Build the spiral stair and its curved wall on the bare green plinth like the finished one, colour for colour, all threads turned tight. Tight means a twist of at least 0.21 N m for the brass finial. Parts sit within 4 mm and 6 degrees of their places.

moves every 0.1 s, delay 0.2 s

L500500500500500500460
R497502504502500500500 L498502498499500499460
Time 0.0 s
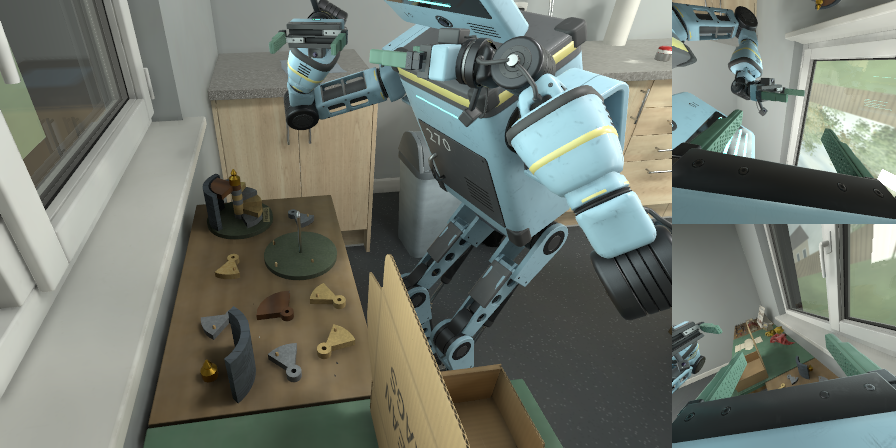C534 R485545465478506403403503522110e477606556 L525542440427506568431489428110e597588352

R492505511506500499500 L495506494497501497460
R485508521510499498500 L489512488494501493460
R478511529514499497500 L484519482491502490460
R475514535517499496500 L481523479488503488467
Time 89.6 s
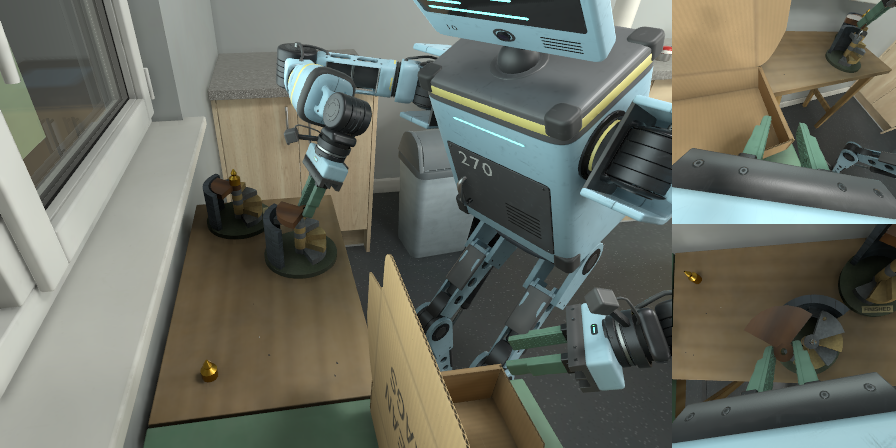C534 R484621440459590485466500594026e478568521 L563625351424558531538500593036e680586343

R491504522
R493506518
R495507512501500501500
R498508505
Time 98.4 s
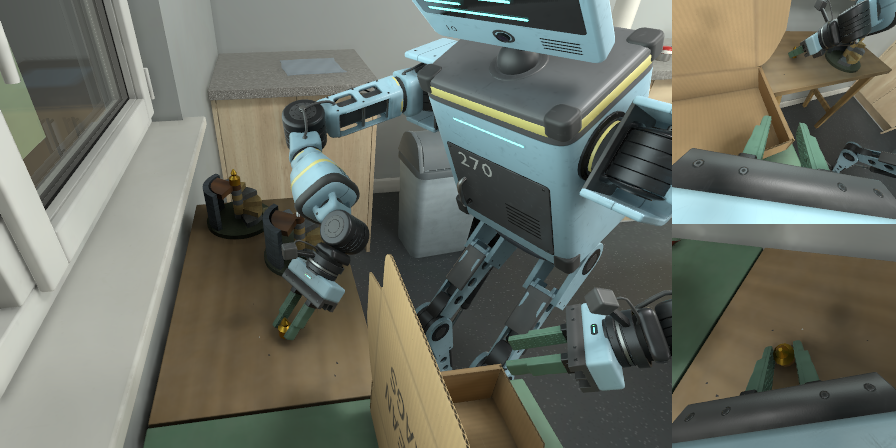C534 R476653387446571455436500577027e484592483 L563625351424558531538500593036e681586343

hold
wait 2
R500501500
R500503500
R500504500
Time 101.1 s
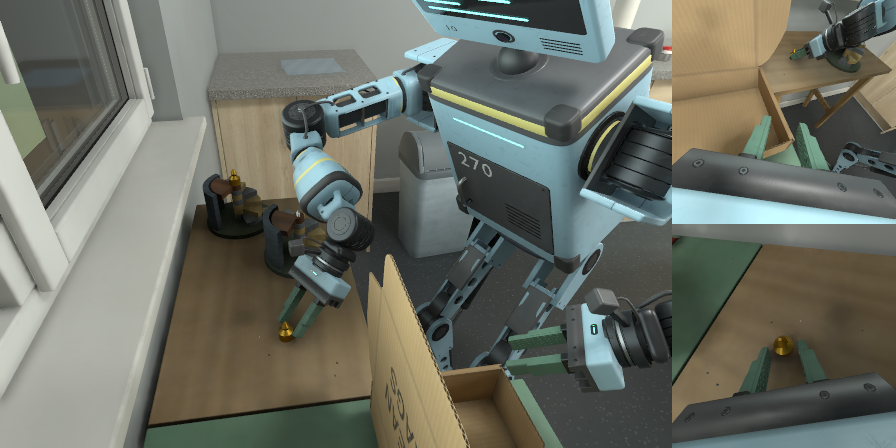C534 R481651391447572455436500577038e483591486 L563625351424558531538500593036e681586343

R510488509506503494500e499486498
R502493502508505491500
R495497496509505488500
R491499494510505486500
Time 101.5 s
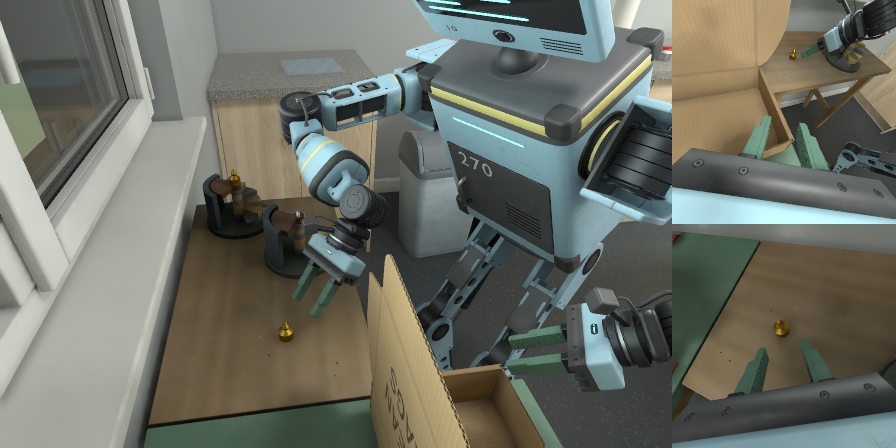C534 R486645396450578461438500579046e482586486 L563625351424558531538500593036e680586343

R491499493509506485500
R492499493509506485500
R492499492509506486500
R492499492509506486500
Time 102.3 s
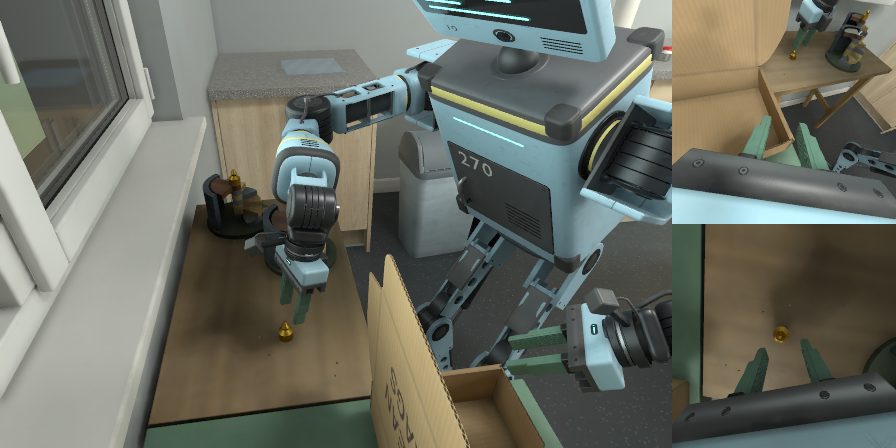C534 R479644390486599493453500588046e489586470 L563625351424558531538500593036e680586343

R497498497503503493500
hold
R498500499501501499500
hold
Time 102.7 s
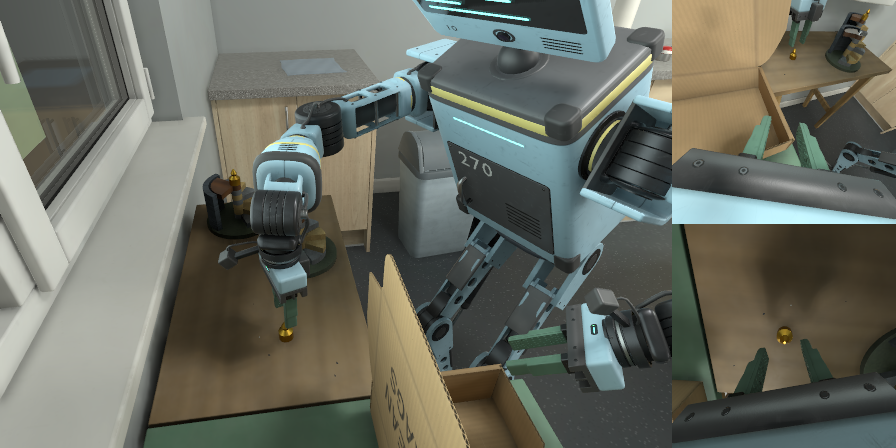C534 R478643388500600500458500591046e493586464 L563625351424558531538500593036e680586343

R500500499500500500500
hold
hold
R499504501
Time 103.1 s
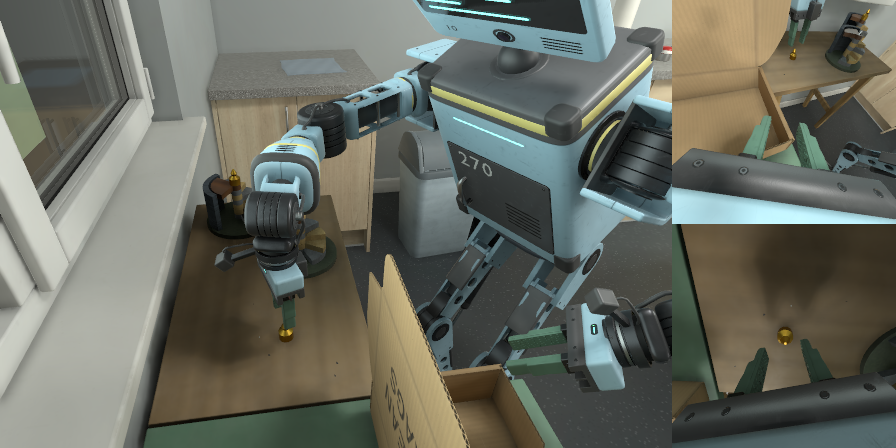C534 R477643388500600500458500591046e494586463 L563625351424558531538500593036e680586343

R499509501
R500514502
R500516502500499500500
R500516501
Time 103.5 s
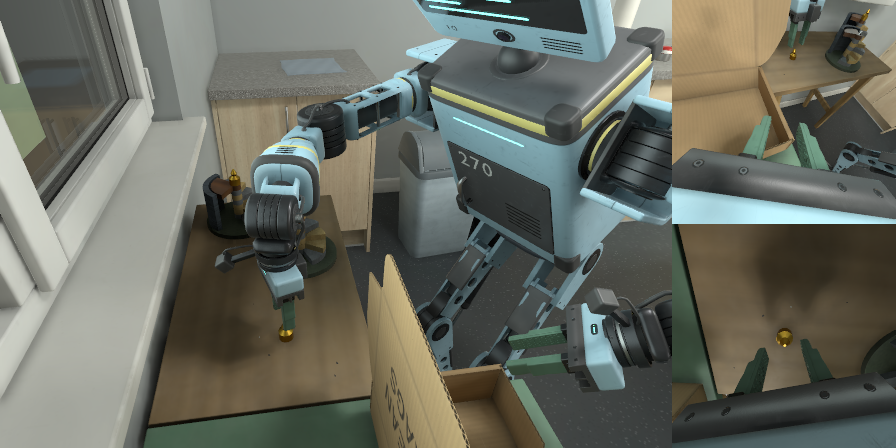C534 R477645388500600500458500591046e494587464 L563625351424558531538500593036e680586343

R500515500
R500515500
R499514500
R500510500
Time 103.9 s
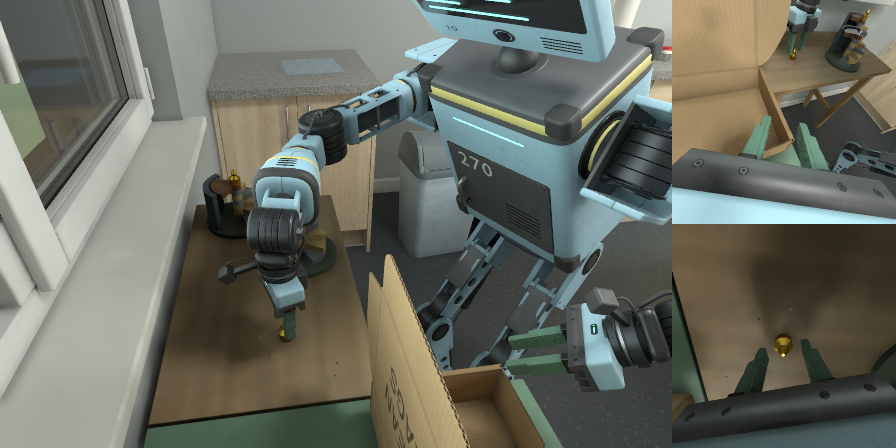C534 R477653389500600500458500591046e495591464 L563625351424558531538500593036e680586343

R500507500
hold
R500501500
R500500500500500500460
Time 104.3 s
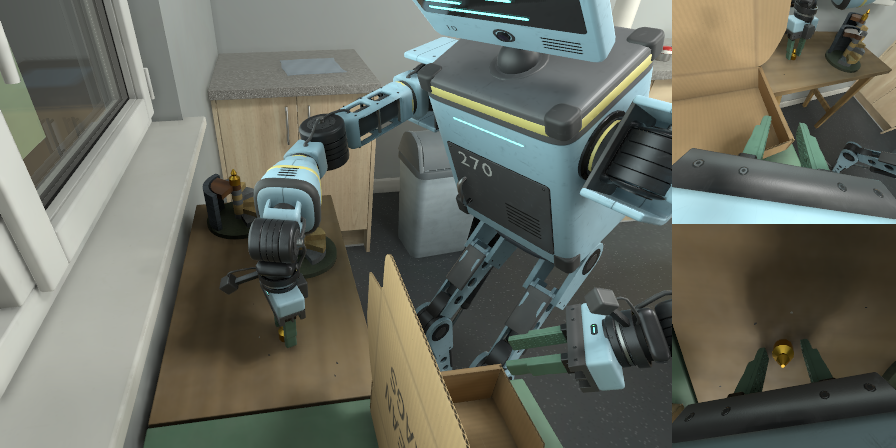C534 R477657389500600500458500591046e495593463 L563625351424558531538500593036e680586343

R500500500500500500460
R500500500500500500460
R500500500500500500470
R500500500
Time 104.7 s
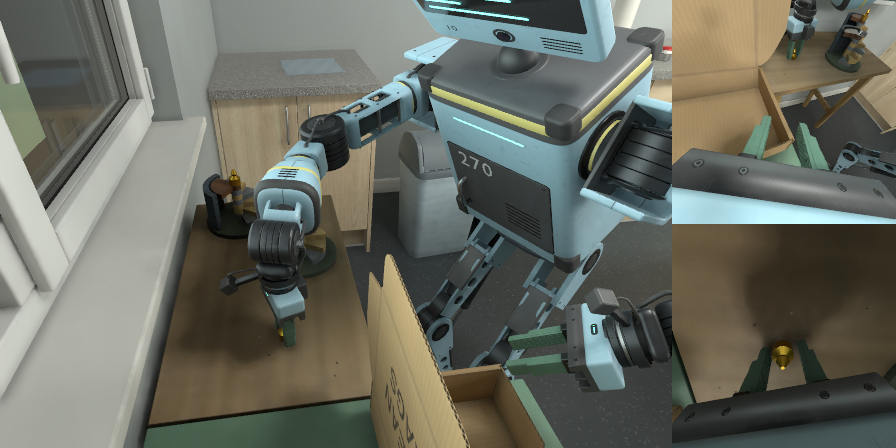C534 R477657389500600500458500591027e495593463 L563625351424558531538500593036e680586343

hold
R500499500 L499500501500500500540
R500495500 L495500506500501501540
R500490500 L490499514501501502540
R500483504500498500500 L481499525502502503534
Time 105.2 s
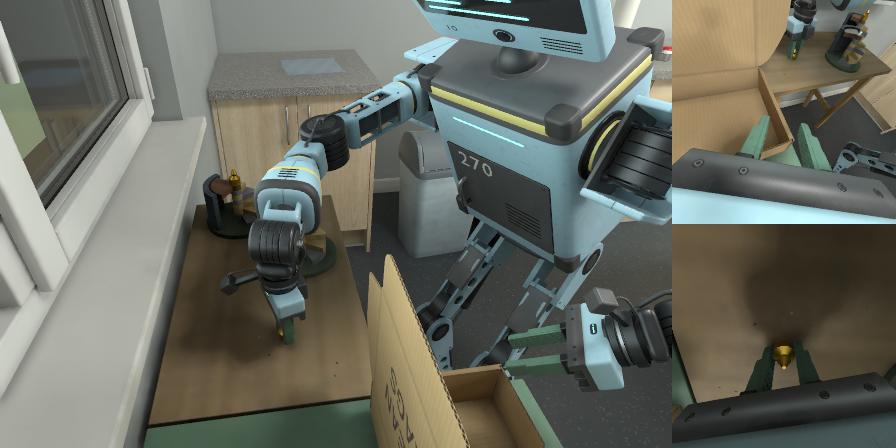C534 R477655389500600500458500591027e495592463 L561625352424557531538500592062e680585342

R501478509500495500500 L473499535502503504500
R501477516499490500500 L468499541502504505500
R501480522500486500500 L467498542502504506500
R501484523500485500500 L471498539503504505500e457493482
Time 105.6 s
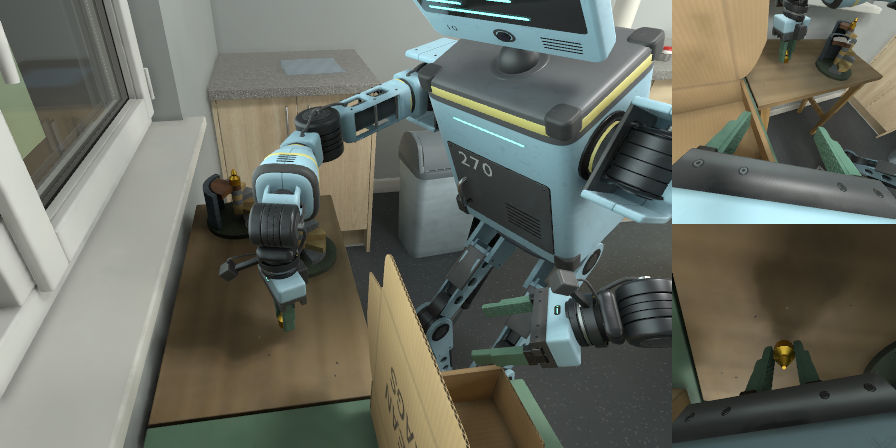C534 R477647393500600500450500587027e490588469 L551625365423552536542500591088e668580334

R502486522500486499500e487491523 L475499534503503504500e461502486
R503488522501486499500 L476499532502503504500e463509489
R501485521500486500500 L475498533502503505500e462517492
R502489523500486500500 L473499534503503505500
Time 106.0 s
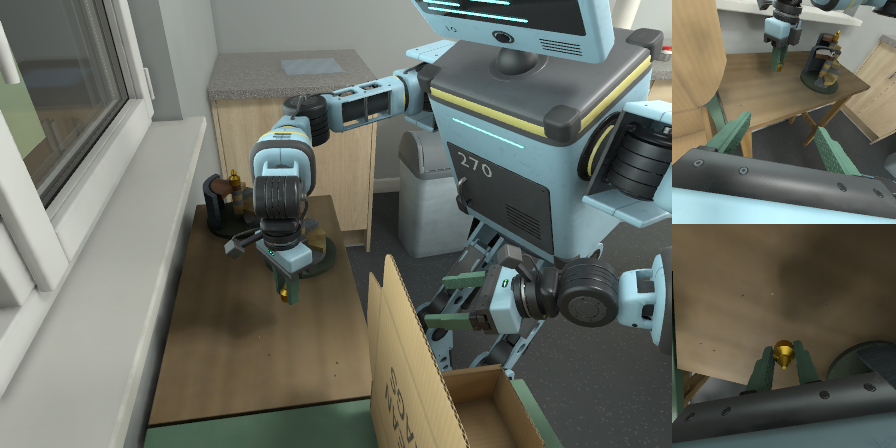C534 R478640404500600500430500572027e484584480 L537624383421545543548500588088e649579327

R501485525500484500500 L471499537503503505500
R502483528500482499500 L470500541503503505500
R502482529500482499500 L472503544503503505500
R502483529500482500500 L474507546502503504500e458552516
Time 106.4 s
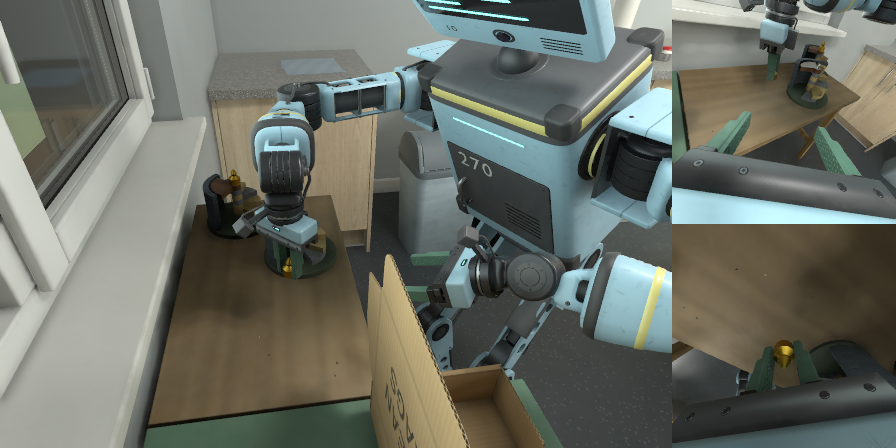C534 R478635414500600500417500555027e480581491 L525624398421538548552500586088e630593326

R502483529500482500500 L477510548502502503500e462560525
R502482529500482500500 L479513548502502503500e467563534
R503483528500482500500 L480514548502502503500e472561542
R502485526501483499500 L481514548502501503500e476558548
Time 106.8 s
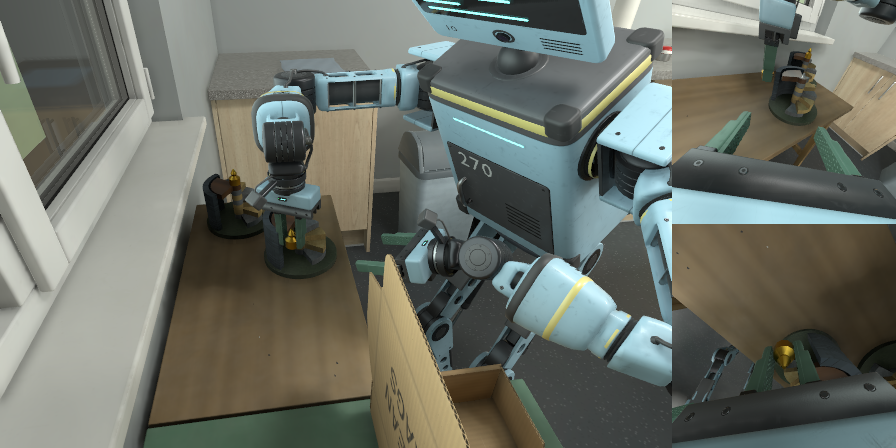C534 R479627426499600499405500530027e477578504 L514628419421532552555500583088e613617336

R501488519501487499500 L479515546501501502500e478549550
R501493512500492500500 L477516543501501502500e480539549
R501496506500496500500 L475516536501501502500e481526542
R500498504 L475517529e483520538
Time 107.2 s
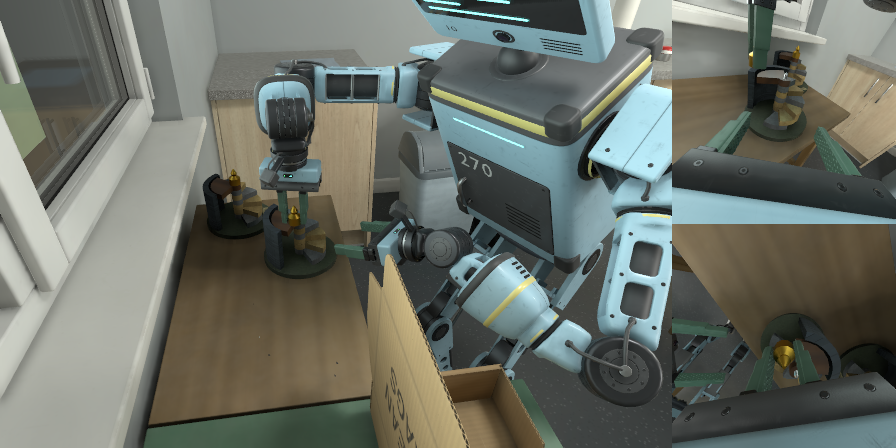C534 R480622435500600500401500510027e477576512 L505635439421528555557500582088e602639357

R500499501500499500500 L479513519e488513528
L487509511e492506516
L493504505e495501507
L496503502e497501503
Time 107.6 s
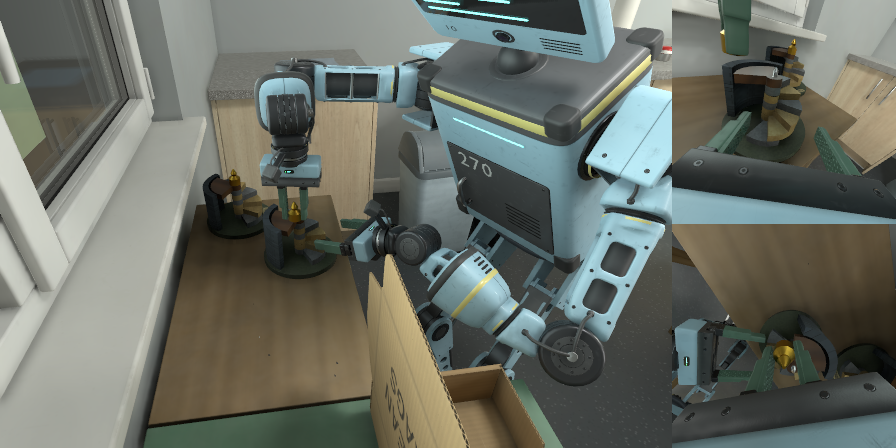C534 R480621436500600500400500508027e477576513 L496641448421528555557500582088e596644369

L498501501e499500501
hold
hold
R500500500
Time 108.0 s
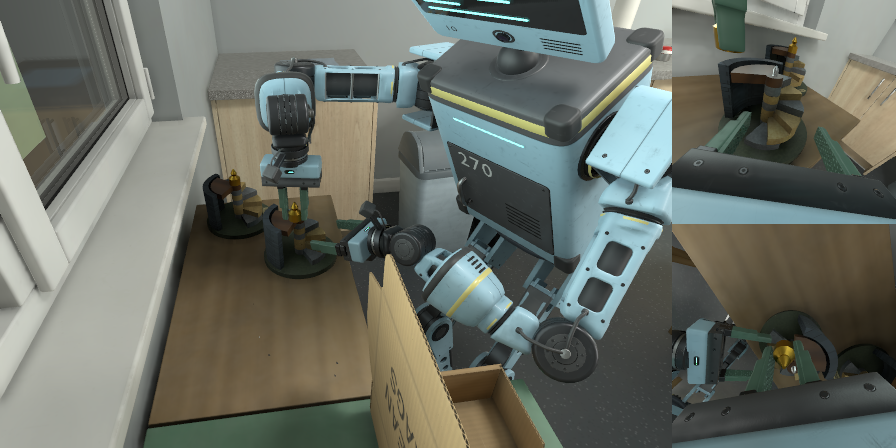C534 R480621436500600500400500509027e477575513 L495641449421528555557500582088e596644370

hold
R500500504
R500501510
R501503518
R501504526
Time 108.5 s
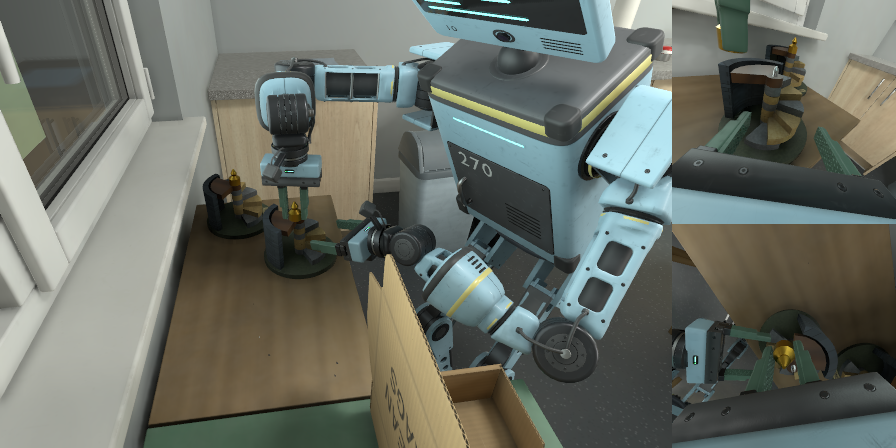C534 R480622438500600500400500509027e477576515 L495641449421528555557500582088e596645370

R501504527
R501505524
R501506515
R500507507 L500500500
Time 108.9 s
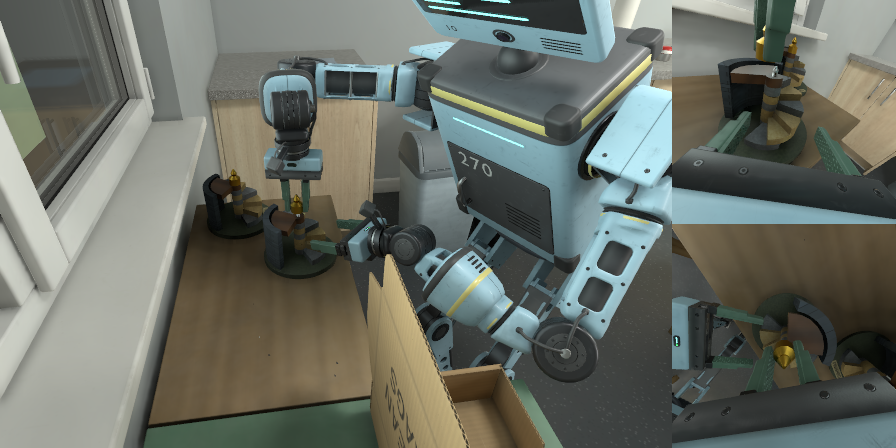C534 R480624449500600500400500509027e478577526 L495641449421528555557500582088e596645370

R500507502
R500507500
R500506500
R500504500
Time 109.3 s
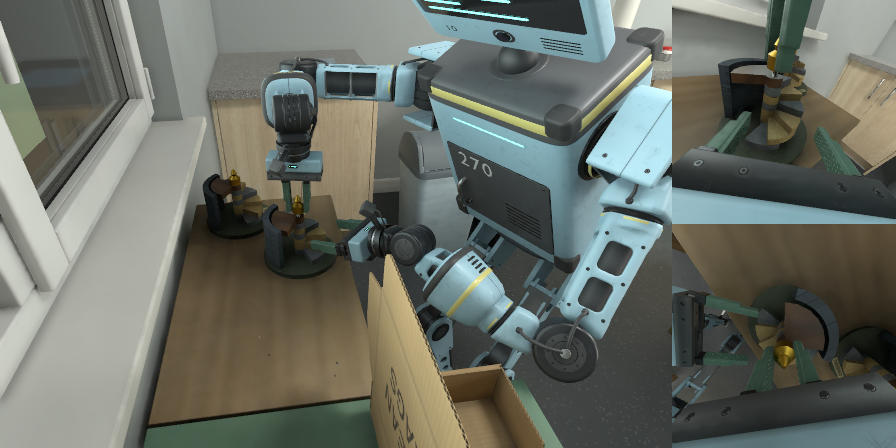C534 R480627451500600500400500509027e478579528 L495641449421528555557500582088e596645370

hold
hold
hold
R500500500500505500500
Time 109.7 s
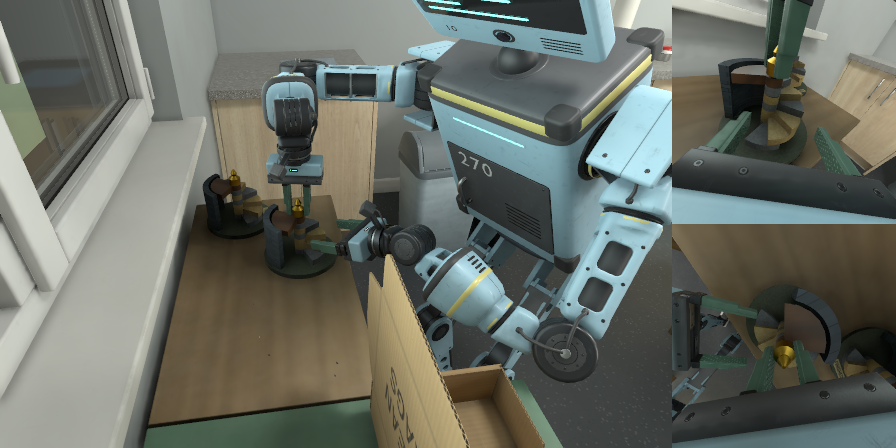C534 R480628451499600500400499508027e478579528 L495641449421528555557500582088e596645370

R500501500500520500500
R500502500500534500500
R500503500500539500500
R500503500500540500500
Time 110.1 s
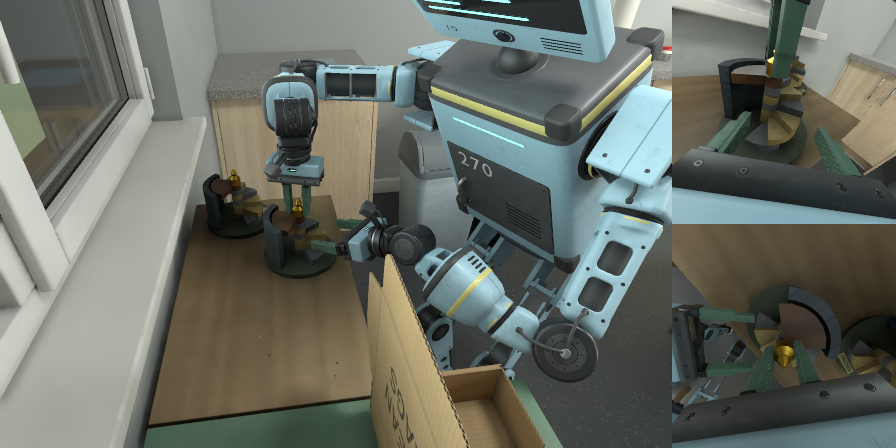C534 R480628451499600500407499536027e478580528 L495641449421528555557500582088e596645370

R500502500500540500500
R500502500501540500500
R500502500501540500500
R500502500500539500500
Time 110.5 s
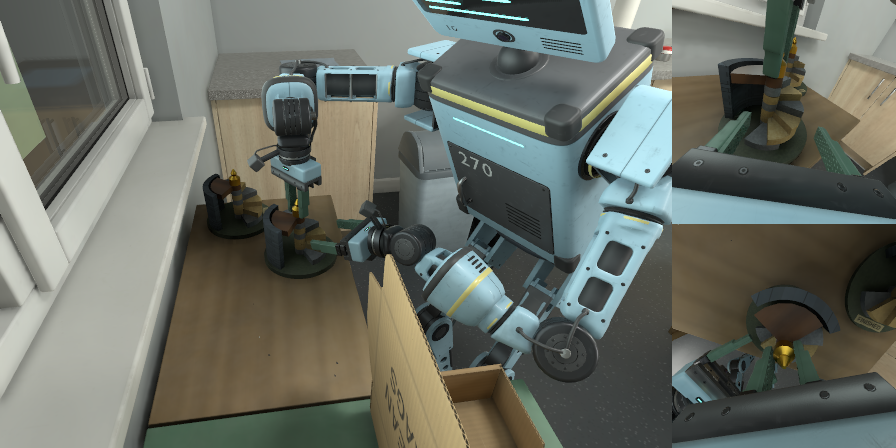C534 R480628451500600500443500582027e478580528 L495641449421528555557500582088e596645370

R500502500501539500500
R500502500501540500500
R500502500501540500500
R500502500501540500500
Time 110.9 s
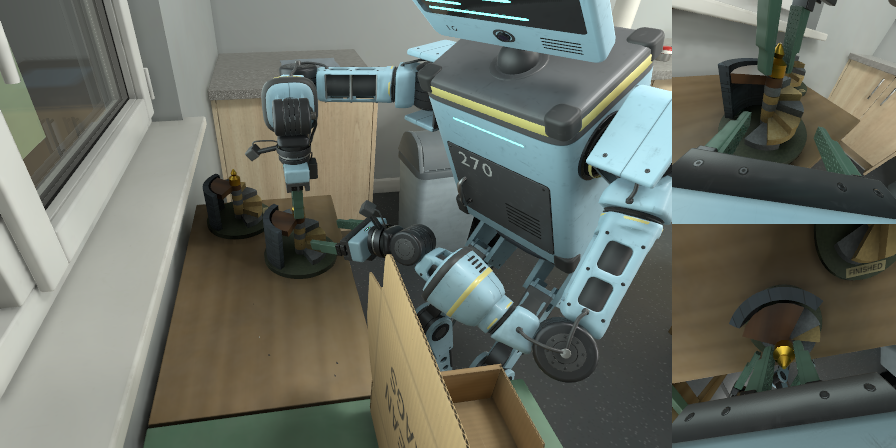C534 R480628451500600500499500600027e478581528 L495641449421528555557500582088e596645370

R500501500501540500500
R500502499501540500500
R500502499501540500500
R500502499501539500500
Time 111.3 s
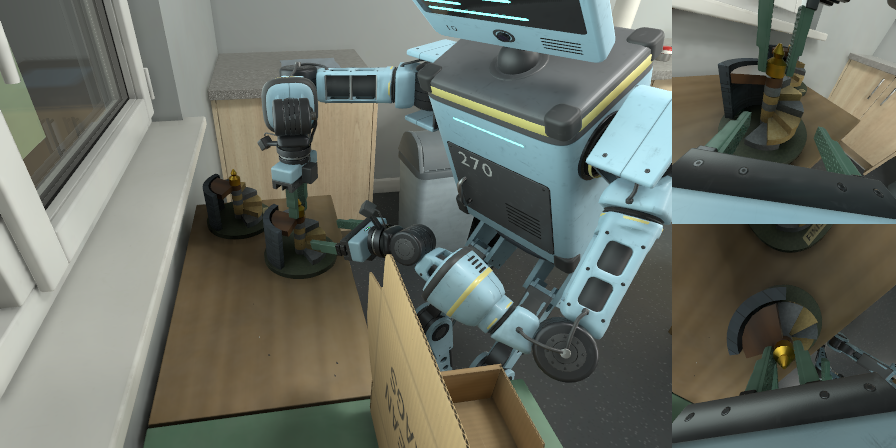C534 R480628451499600499556501583027e478582528 L495641449421528555557500582088e596645370

R500502500501539500500
R500502500501528499500
hold
R500502499500502500500
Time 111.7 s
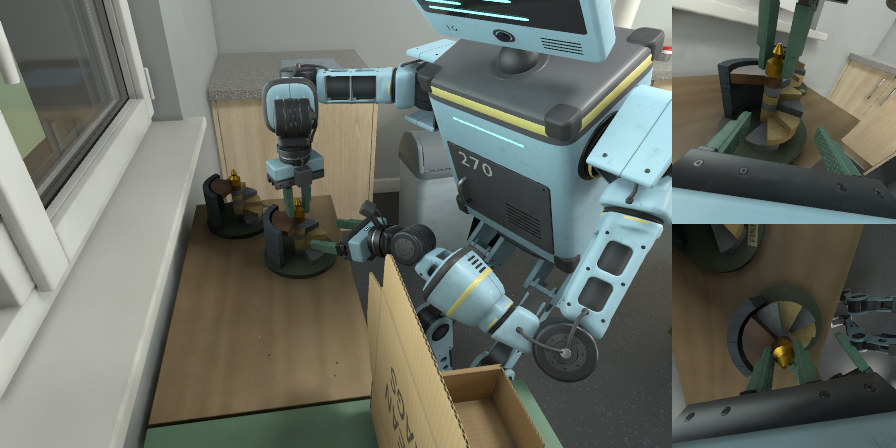C534 R480628451500600500591501542027e478583528 L495641449421528555557500582088e596645370

hold
hold
R500500500500500500500
hold
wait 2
